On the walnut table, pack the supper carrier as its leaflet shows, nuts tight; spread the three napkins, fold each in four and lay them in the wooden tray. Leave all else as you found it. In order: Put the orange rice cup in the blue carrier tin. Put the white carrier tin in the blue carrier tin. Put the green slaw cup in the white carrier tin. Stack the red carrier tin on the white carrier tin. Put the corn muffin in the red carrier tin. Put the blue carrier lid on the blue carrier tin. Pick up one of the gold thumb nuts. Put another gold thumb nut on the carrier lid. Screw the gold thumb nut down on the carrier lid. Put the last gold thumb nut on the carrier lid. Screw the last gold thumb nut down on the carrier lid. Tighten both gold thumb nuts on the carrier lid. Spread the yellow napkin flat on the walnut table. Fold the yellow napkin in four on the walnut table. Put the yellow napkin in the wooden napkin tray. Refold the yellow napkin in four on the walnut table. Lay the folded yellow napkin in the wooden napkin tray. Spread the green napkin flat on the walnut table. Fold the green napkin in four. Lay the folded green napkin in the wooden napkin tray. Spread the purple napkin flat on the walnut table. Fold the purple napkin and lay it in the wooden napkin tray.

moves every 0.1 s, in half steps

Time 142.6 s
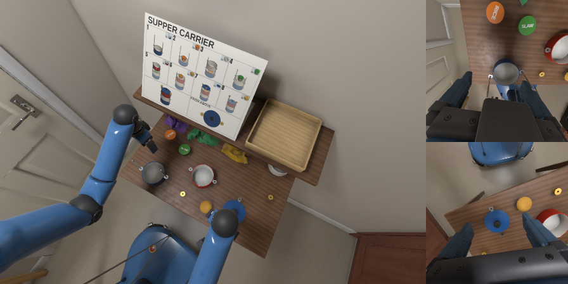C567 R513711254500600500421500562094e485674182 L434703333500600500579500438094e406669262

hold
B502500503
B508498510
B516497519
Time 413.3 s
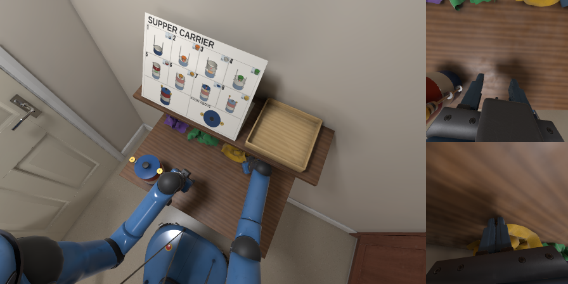C567 R548756330488591540404500471005e531684233 L477728302515594530580506440050e418702230

hold
hold
hold
hold
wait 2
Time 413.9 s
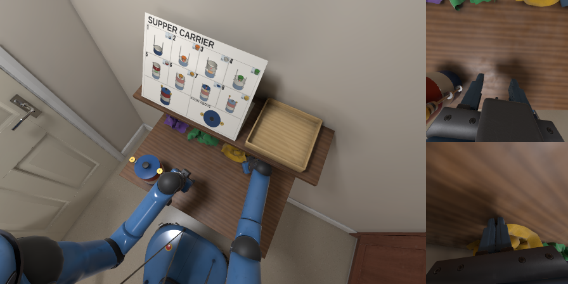C567 R548756330488591540404500471005e531684233 L477728302515594530580506440050e418702230

hold
hold
hold
hold
hold
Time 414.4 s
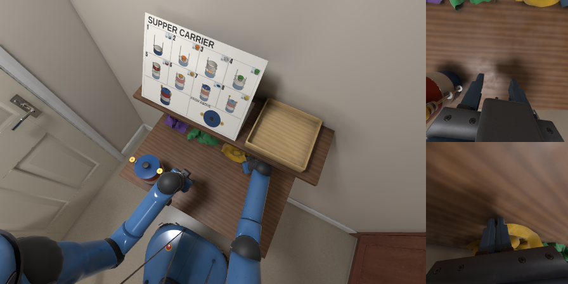C567 R548756330488591540404500471005e531684233 L477728302515594530580506440050e418702230

hold
hold
hold
hold
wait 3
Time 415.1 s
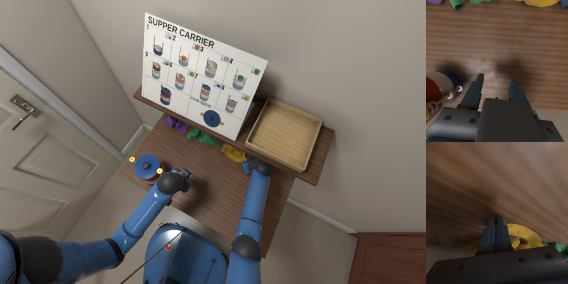C567 R548756330488591540404500471006e531684233 L477728302515594530580506440050e418702230

hold
hold
hold
hold
hold
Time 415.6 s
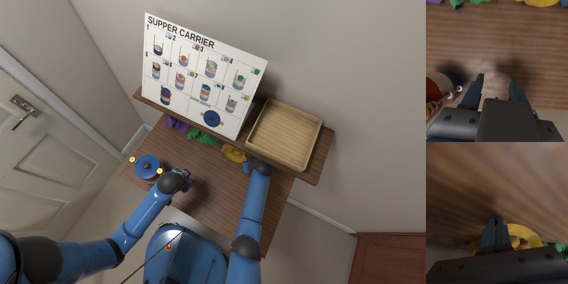C567 R548756330488591540404500471006e531684233 L477728302515594530580506440050e418702230

hold
hold
hold
hold
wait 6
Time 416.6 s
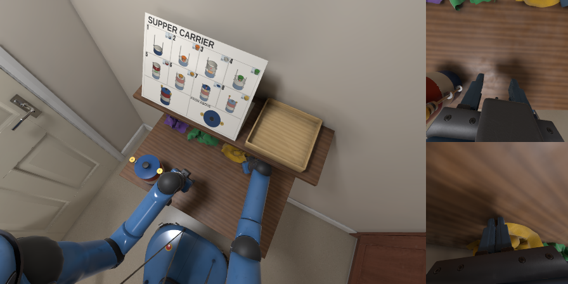C567 R548756330488591540404500471006e531684233 L477728302515594530580506440050e418702230

hold
hold
hold
hold
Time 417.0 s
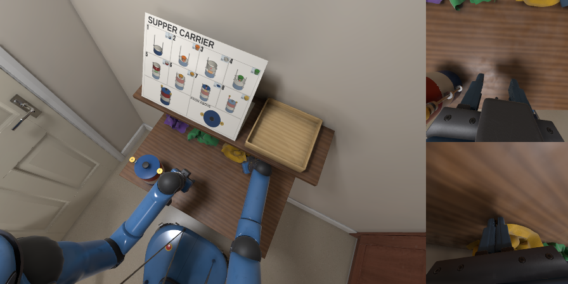C567 R548756330488591540404500471006e531684233 L477728302515594530580506440050e418702230

hold
hold
hold
hold
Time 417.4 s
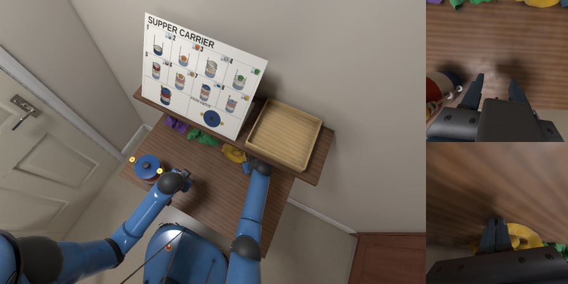C567 R548756330488591540404500471006e531684233 L477728302515594530580506440050e418702230

hold
hold
hold
hold
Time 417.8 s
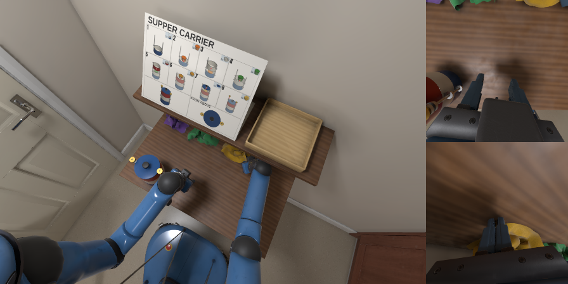C567 R548756330489591540404501471006e531684233 L477728302515594530580506440050e418702230

hold
hold
hold
hold
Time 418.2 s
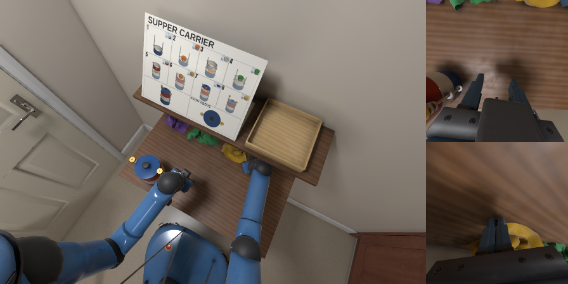C567 R548756330488591540404500471006e531684233 L477728302515594530580506440050e418702230

hold
hold
hold
hold
hold
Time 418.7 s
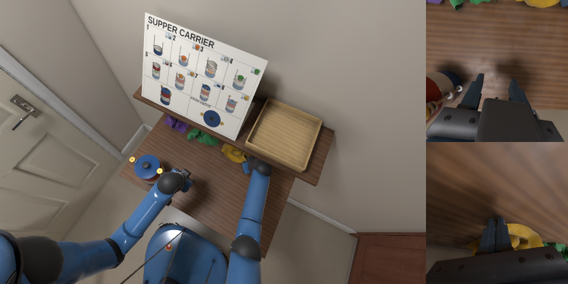C567 R548756330488591540404500471006e531684233 L477728302515594530580506440050e418702230

hold
hold
hold
hold
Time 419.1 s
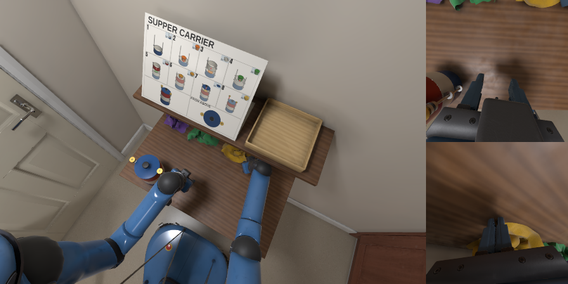C567 R548756330488591540404501471006e531684233 L477728302515594530580506440050e418702230

hold
hold
hold
hold
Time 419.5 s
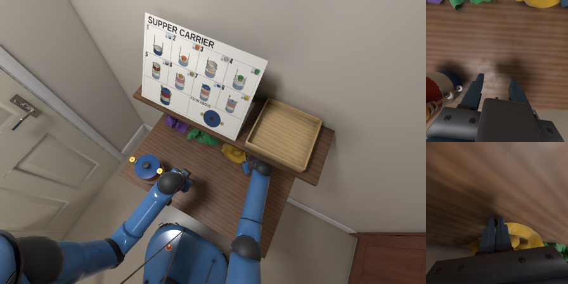C567 R548756330488591540404501471006e531684233 L477728302515594530580506440050e418702230

hold
hold
R500498500499500502500
hold
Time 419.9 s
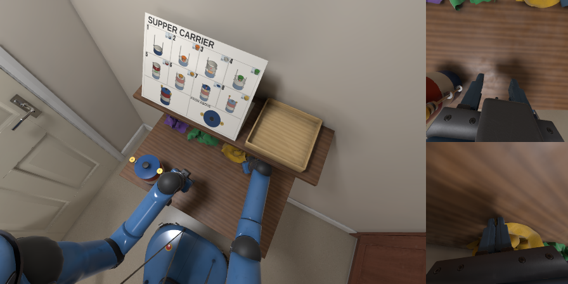C567 R548756330488591540404500471005e531684233 L477728302515594530580506440050e418702230

hold
hold
hold
R500498496
R501498494
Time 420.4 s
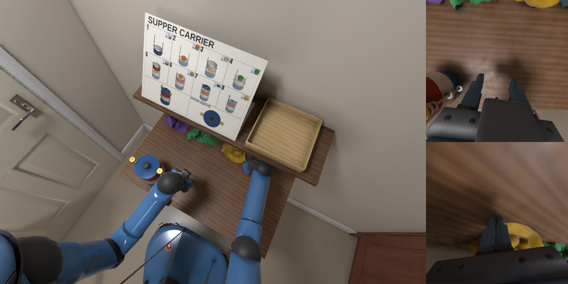C567 R548756330488591540404500471005e531684232 L477728302515594530580506440050e418702230

R501496489
R501492483
R504490478
R505488471
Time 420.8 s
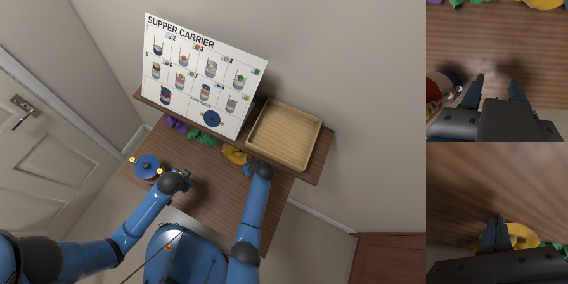C567 R549754326488591540404500471005e530687228 L477728302515594530580506440050e418702230

R504488467
R506490463498500499500
R508492460499500497500
R510494456499500497500
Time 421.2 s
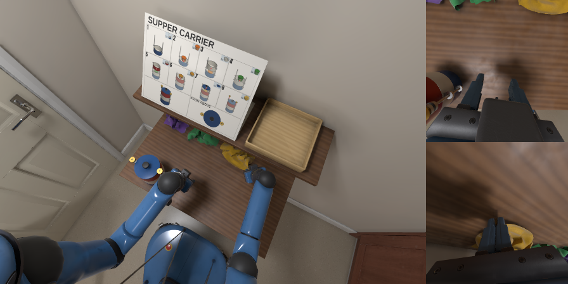C567 R551752317489591540404501471005e529692220 L477728302515594530580506440050e418702230

R510494454497500496500
R511494452498502495500
R511496452498502495500
R512498450498500495500
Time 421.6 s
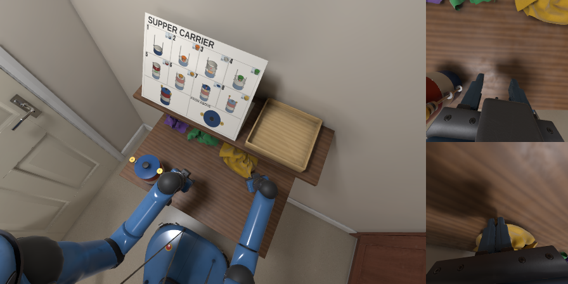C567 R553751307493592539404504472005e527696211 L477728302515594530580506440050e418702230

R512496450498500495500
R512496450497500496500
R512496450497500496500
R510498450496502494500
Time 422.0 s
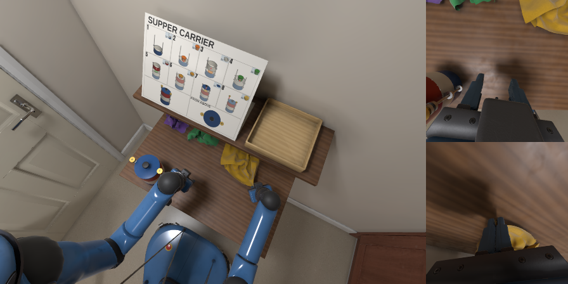C567 R556751297495593537404507472005e524699202 L477728302515594530580506440050e418702230

R512498450496502494500
R512496450498500495500
R513496449498500495500
R513496449498502495500
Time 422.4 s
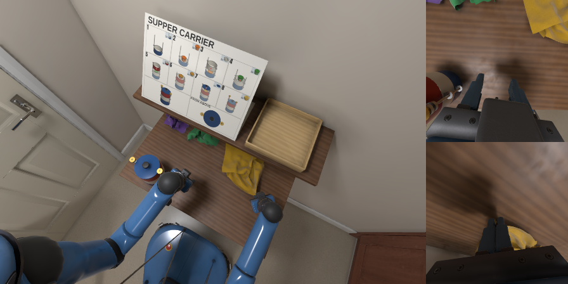C567 R559750284500593536404511473005e521700194 L477728302515594530580506440050e418702230

R511496452497502496500
R510496454497500496500
R509498462498500495500
R507500470
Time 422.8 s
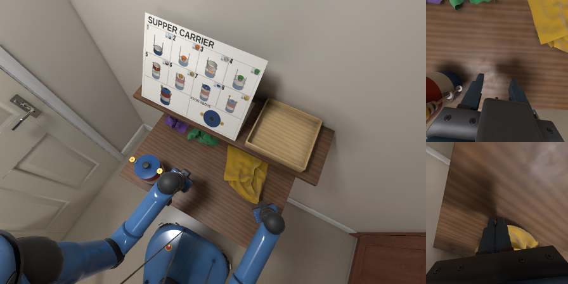C567 R561749275504594535405514473005e518701187 L477728302515594530580506440050e418702230

R505498480
R501498487498500499500
hold
R501500498
hold
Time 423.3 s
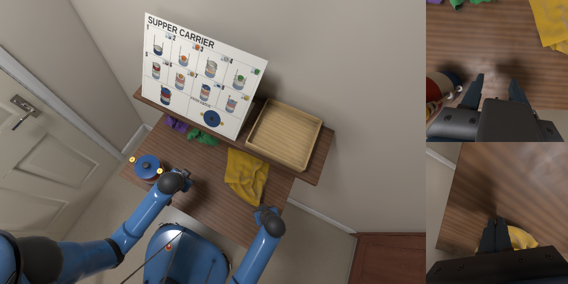C567 R562749273504594534405514473005e517701185 L477728302515594530580506440050e418702230

hold
hold
R499492502
R496484505504502500500
R492470507507504499500
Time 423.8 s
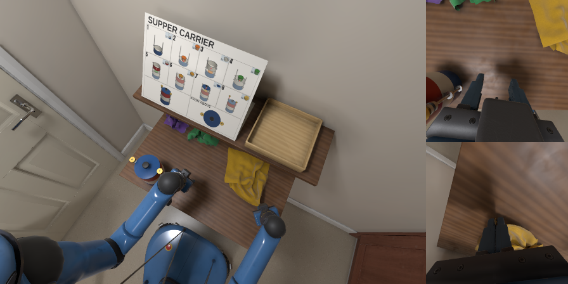C567 R561747273505593536404514475005e517701185 L477728302515594530580506440050e418702230

R488454507511506501500
R484438510514506502500
R481424513517508501500
R480418515517510501500
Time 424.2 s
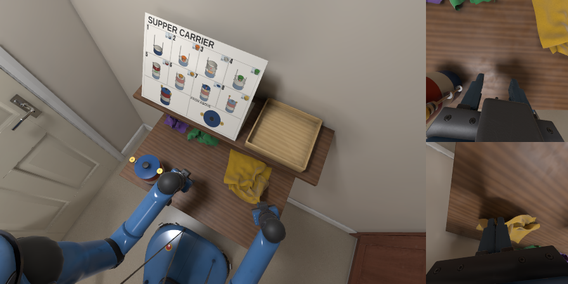C567 R557732276507589545403516482005e515702183 L477728302515594530580506440050e418702230

R479416517519510502500
R479416517519510502500
R480416519519510502500
R482414520520508505500
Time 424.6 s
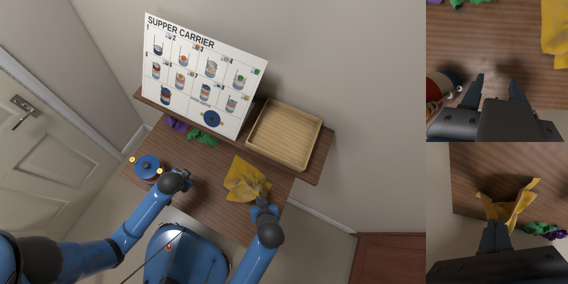C567 R553715279509583556402517491005e515702183 L477728302515594530580506440050e418702230

R481412522522508506500
R482412525522510506500
R485414524522510506500
R485414524521508508500
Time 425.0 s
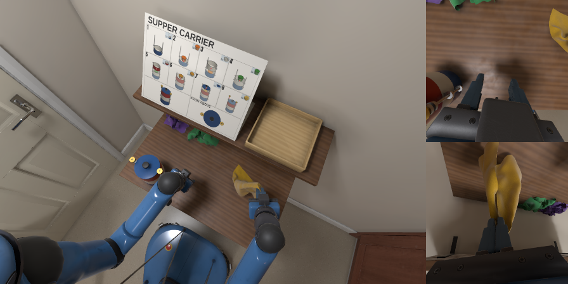C567 R549694285510572569401512502005e517701187 L477728302515594530580506440050e418702230

R485414524521508508500
R485416524522508506500
R485414524522508506500
R485416522521508508500
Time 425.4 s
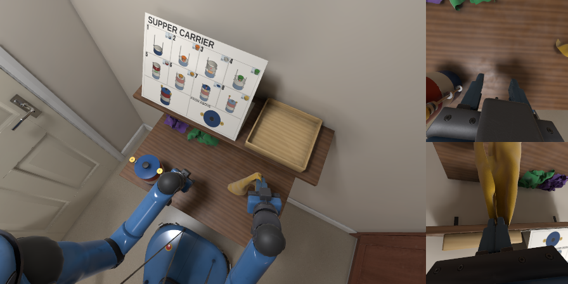C567 R546675290512561579401506510005e520701194 L477728302515594530580506440050e418702230

R484422519519508507500
R488432516517508506500
R491444515514506504500
R493464510510504502500
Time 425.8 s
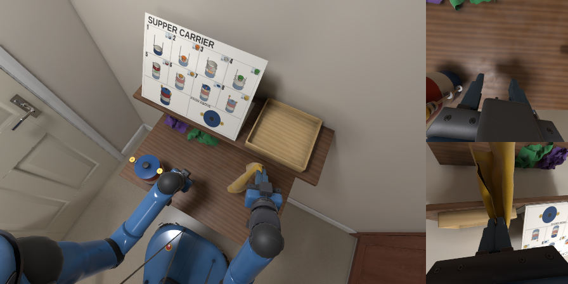C567 R543661293514552585401501515005e522699203 L477728302515594530580506440050e418702230

R496480505506502501500
R499490502
hold
hold
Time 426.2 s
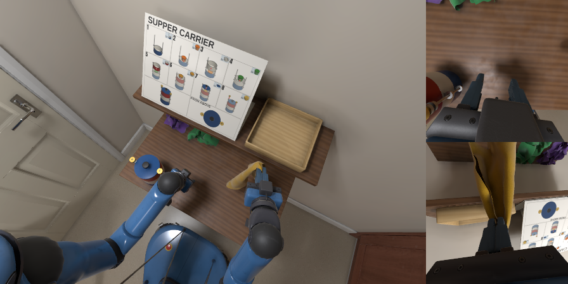C567 R543659294514550585401500516005e522698205 L477728302515594530580506440050e418702230

hold
hold
hold
hold
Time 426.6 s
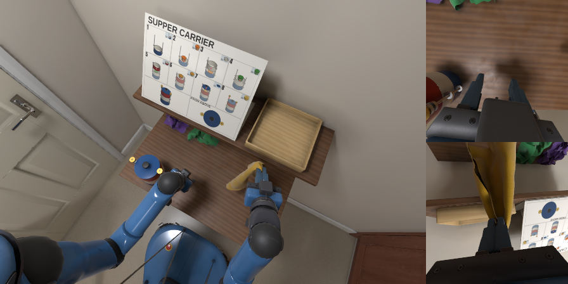C567 R543659294514550585401500516005e522698204 L477728302515594530580506440050e418702230

hold
hold
hold
hold
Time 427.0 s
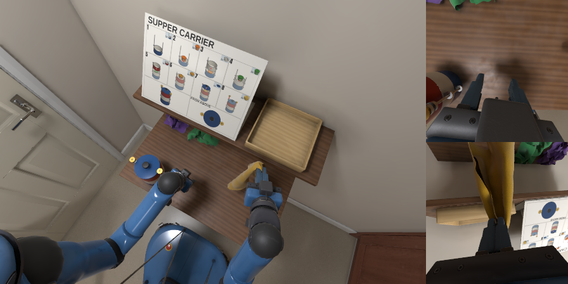C567 R543659294514550585401500516005e522698204 L477728302515594530580506440050e418702230

hold
hold
hold
hold
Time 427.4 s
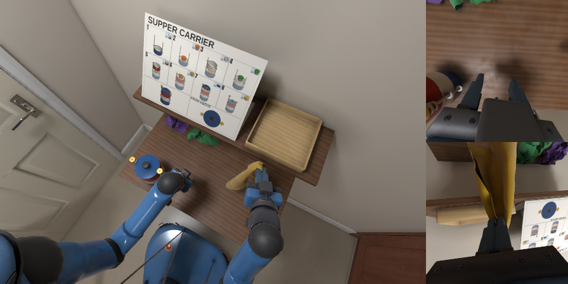C567 R543659294514550585401500516005e522698204 L477728302515594530580506440050e418702230

hold
hold
hold
hold
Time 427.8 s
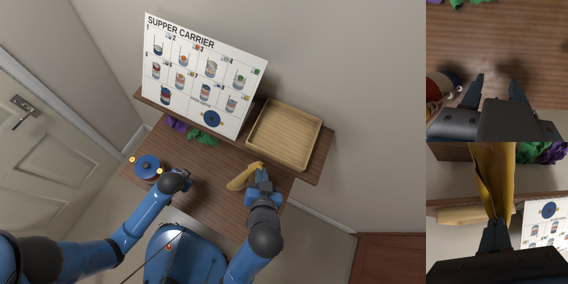C567 R543659294514550585401500516005e522698204 L477728302515594530580506440050e418702230

hold
hold
hold
hold
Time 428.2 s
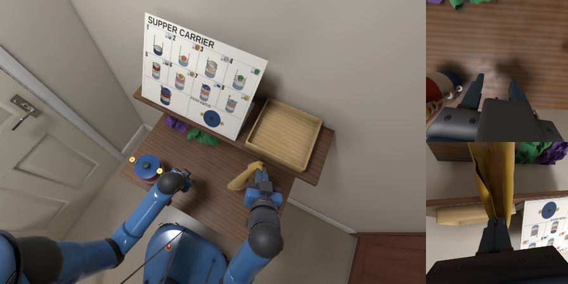C567 R543659294514550585401500516005e522698204 L477728302515594530580506440050e418702230

hold
hold
hold
hold
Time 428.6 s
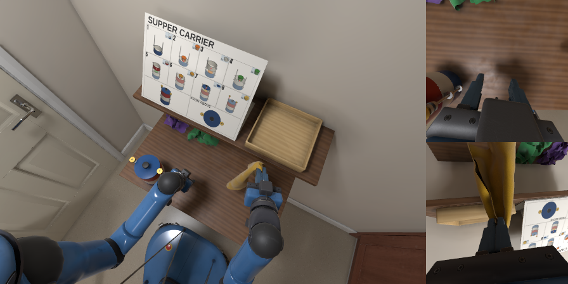C567 R543659294514550585401500516005e522698204 L477728302515594530580506440050e418702230

hold
hold
hold
hold
